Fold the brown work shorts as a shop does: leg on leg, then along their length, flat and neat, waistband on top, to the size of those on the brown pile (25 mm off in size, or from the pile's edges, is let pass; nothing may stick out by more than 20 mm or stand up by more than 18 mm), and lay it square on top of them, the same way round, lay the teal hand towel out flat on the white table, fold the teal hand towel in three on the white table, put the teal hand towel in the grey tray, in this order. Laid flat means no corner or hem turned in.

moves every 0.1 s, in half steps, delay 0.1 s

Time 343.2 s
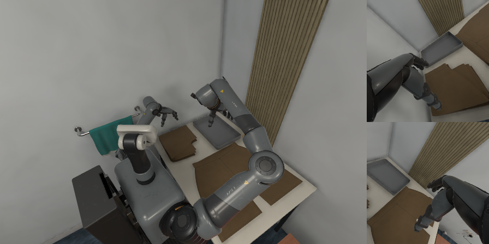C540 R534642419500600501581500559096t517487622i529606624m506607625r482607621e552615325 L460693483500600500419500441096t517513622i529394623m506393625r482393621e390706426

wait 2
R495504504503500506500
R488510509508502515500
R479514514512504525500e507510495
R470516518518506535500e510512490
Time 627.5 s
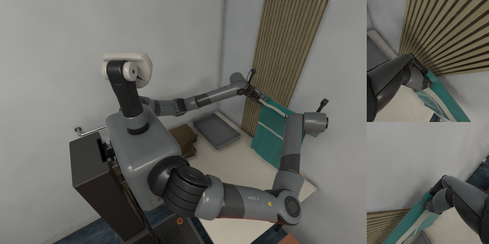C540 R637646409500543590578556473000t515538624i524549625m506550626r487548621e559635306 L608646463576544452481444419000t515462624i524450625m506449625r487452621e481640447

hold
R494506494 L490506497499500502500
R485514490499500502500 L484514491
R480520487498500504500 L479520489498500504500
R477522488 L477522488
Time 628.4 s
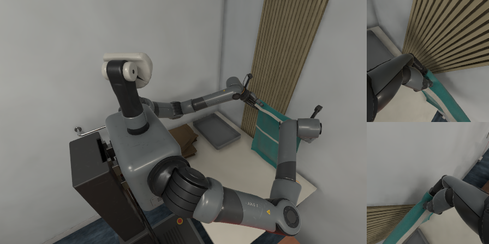C540 R630653405499545589576558471000t515538624i524549625m506550626r487548621e556640299 L601653459574546451483442420000t515462624i524450625m506449625r487452621e474647448

R466526479497500505500 L465526481497500505500
R462526477497500505500 L461526479497500505500
R460526478497500505500 L459526480497502505500
R460528478497500505500t507538480 L457528479496502507500
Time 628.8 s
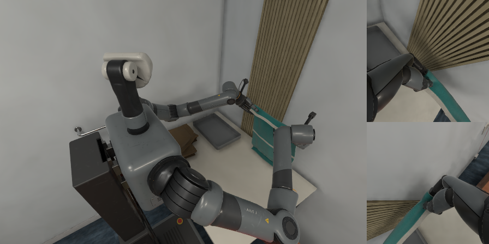C540 R622659400498547588574560470000t515538624i524549625m506550626r487548621e553644292 L593659454573547450485440421000t515462624i524450625m506449625r487452621e467652448

R458528477496500507500 L458530477496500507500
R456530476496498507500e484508466 L456530476496500507500
R457530474496500507500 L454532475496500507500
R455534473496500507500 L456534476497500505500
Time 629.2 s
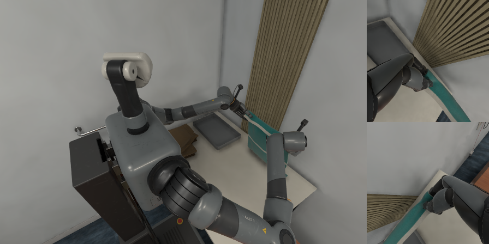C540 R613666396495549587571563468000t515538624i524549625m506550626r487548621e549647285 L584666449570549449488437423000t515462624i524450625m506449625r487452621e459657447

R455536473496500507500 L456536476496500507500
R456538476495500504500 L456536476496500507500
R456540476494500506500 L456538476498500508500e460516499
R456540476496500507500 L456540476498500508500
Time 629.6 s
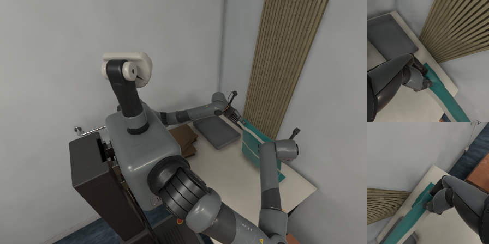C540 R603674390494552585568565466000t515538624i524549625m506550626r487548621e544650279 L574674444568551448492435425000t515462624i524450625m506449625r487452621e451662445

R456542476496500507500 L454542475498500508500
R454542475494500506500e477506471 L454544475498500508500
R454542475494500506500e479504472 L456542476497500505500
R456544476495500504500e476508473 L456542476497500505500
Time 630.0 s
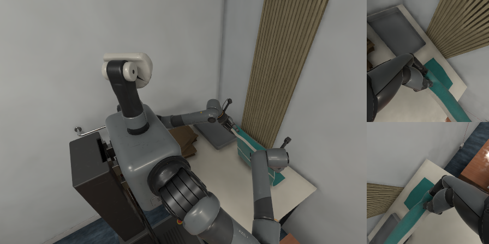C540 R593683385491554584565567464000t515538624i524549625m506550626r487548621e539652273 L564684439566554448496434425000t515462624i524450625m506449625r487452621e442665443

R456544476495502504500 L454544475498500508500
R456544476496502507500 L456544476498500508500
R456544476496500507500 L458544477496500507500
R456542476494500506500 L458544477496500507500
